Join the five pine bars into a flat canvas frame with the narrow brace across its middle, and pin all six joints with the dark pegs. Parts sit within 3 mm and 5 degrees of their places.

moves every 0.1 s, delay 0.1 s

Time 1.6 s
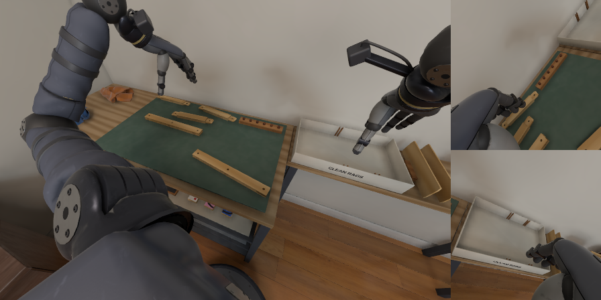C547 R580561320500600500570500572096t515488623i521606624m504606625r487607622l472604602e611530238 L463555370500600500430500429096t515512623i521394624m504394625r487393622l472396602e398562323

hold
B498500503
B493500513
B487500526
L496499498 B481499539
R496498499 B475499549
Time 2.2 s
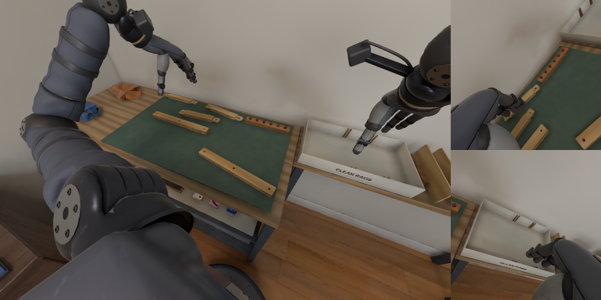C548 R580562320500600500570500572096t515488623i521606624m504606625r487607622l472604602e611530237 L463555370500600500430500429096t515512623i521394624m504394625r487393622l472396602e399561325

B469498558
R498499499 B465498565
L499499498 B463498571
R499499499 B461497574
B460497577
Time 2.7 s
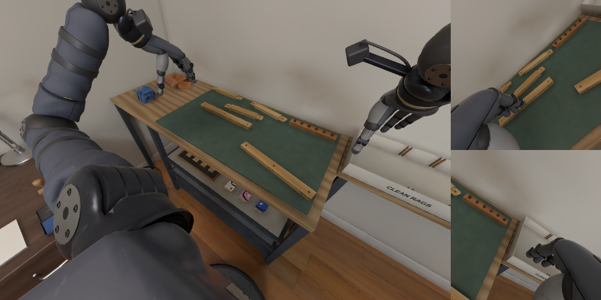C548 R580561320500600500570500572096t515488623i521606624m504606625r487607622l472604602e612530236 L463555370500600500430500429096t515512623i521394624m504394625r487393622l472396602e402562327

L499500499 B461497575
B462497571
B465497567
L502499499 B468498559
B473498550
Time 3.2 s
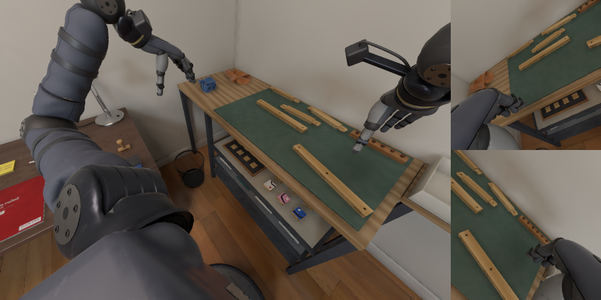C547 R580561320500600500570500572096t515488623i521606624m504606625r487607622l472604602e612530237 L463555370500600500430500429096t515512623i521394624m504394625r487393622l472396602e401562326

B478499541
R503501500 L503500501 B484499530
R503501500 B491499517
R503501500 L503500501 B498499508
R504501500 L504500501 B505499508
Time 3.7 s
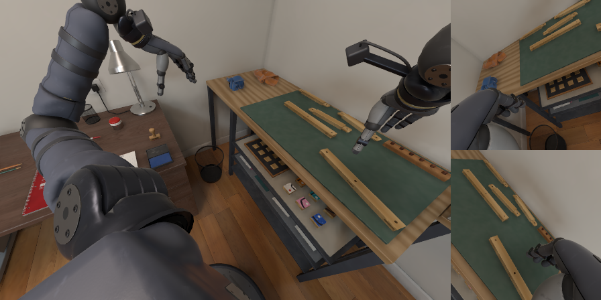C547 R580561320500600500570500571096t515488623i521606624m504606625r487607622l472604602e611530239 L463555370500600500430500429096t515512623i521394624m504394625r487393622l472396602e398562323

B512500517
R500501501 B520500530
L499501501 B527500541
L499501502 B533501550
R500501502 B539502560
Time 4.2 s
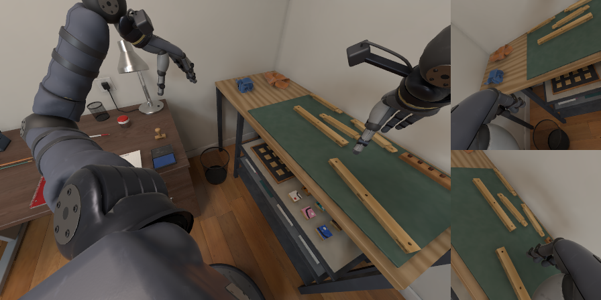C547 R580561320500600500570500572096t515488623i521606624m504606625r487607622l472604602e610530235 L463555370500600500430500429096t515512623i521394624m504394625r487393622l472396602e398562324

R500500502 L499500501 B544503566
B548503571
L499501501 B552504575
B555504579
B557505581
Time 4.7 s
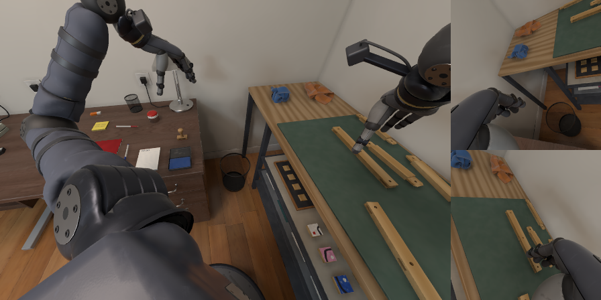C547 R580561320500600500570500572096t515488623i521606624m504606625r487607622l472604602e609530233 L463555370500600500430500429096t515512623i521394624m504394625r487393622l472396602e398562324

B558505582
B558505581
B556505577
B554505574
B550504569
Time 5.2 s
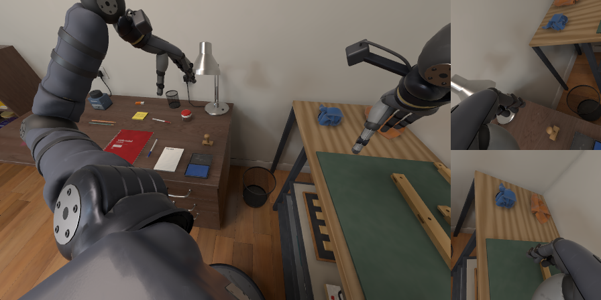C548 R580562320500600500570500572096t515488623i521606624m504606625r487607622l472604602e608530233 L463555370500600500430500429096t515512623i521394624m504394625r487393622l472396602e398562323

B546504562
B542503556
B536503548
B530502539
R499499498 L500499498 B523502529
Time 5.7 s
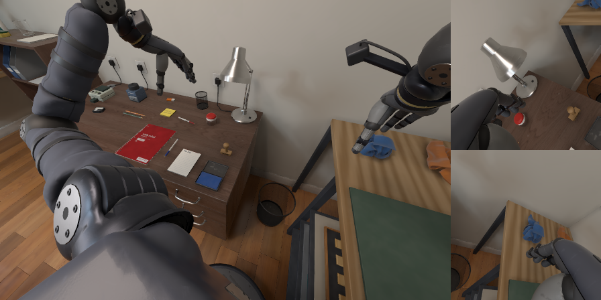C548 R580562320500600500570500572096t515488623i521606624m504606625r487607622l472604602e609530235 L463555370500600500430500429096t515512623i521394624m504394625r487393622l472396602e398562323

R500499497 B516501519
L501499498 B508501510
L501499498 B502501503
B499501497
B499501492
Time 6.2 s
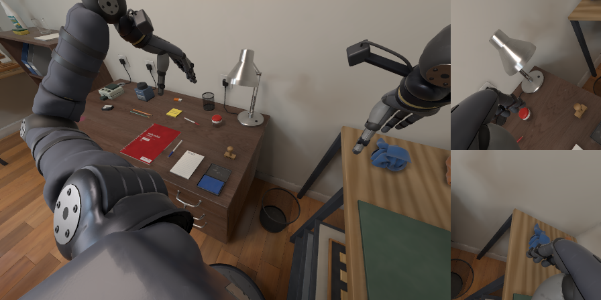C548 R580562320500600500570500572096t515488623i521606624m504606625r487607622l472604602e610530238 L463555370500600500430500429096t515512623i521394624m504394625r487393622l472396602e397562323

B500501485
L501500501 B500501478
R502500499 L502500501 B500501472
B500501467
B500501461
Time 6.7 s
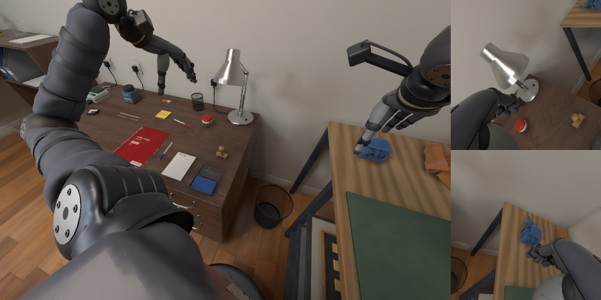C548 R580561319500600500570500571096t515488623i521606624m504606625r487607622l472604602e610530239 L464555370500600500430500429096t515512623i521394624m504394625r487393622l472396602e396562322

R500500500 B500501456
L501500500 B500501451
B501501446
R501500499 B501501442
L501499499 B500501437
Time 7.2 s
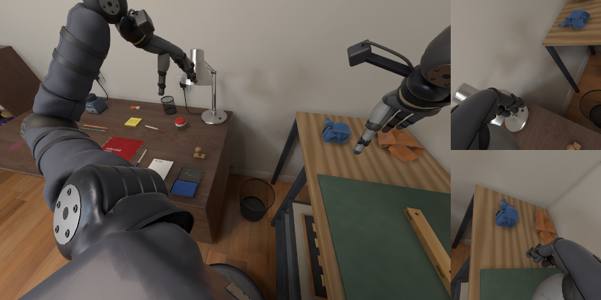C547 R581561320500600500570500572096t515488623i521606624m504606625r487607622l472604602e610530240 L464555370500600500430500429096t515512623i521394624m504394625r487393622l472396602e396562321

B500501433
B500501431
B501501428
B501501425
L501500500 B501501421
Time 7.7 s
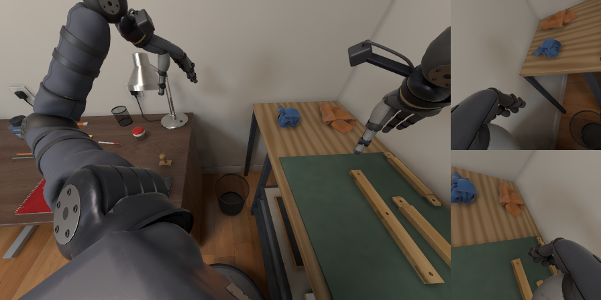C547 R581561319500600500570500572096t515488623i521606624m504606625r487607622l472604602e610530241 L464555370500600500430500429096t515512623i521394624m504394625r487393622l472396602e395561320

R501500499 B501501419
B501502418
B501502416
B501502415
B501502415
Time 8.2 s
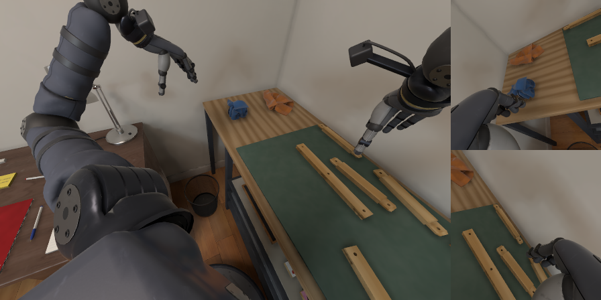C547 R581561319500600500570500572096t515488623i521606624m504606625r487607622l472604602e610530241 L464555370500600500430500429096t515512623i521394624m504394625r487393622l472396602e395561320

B501502415
B501502415
B501502415
B502502416
B502502418
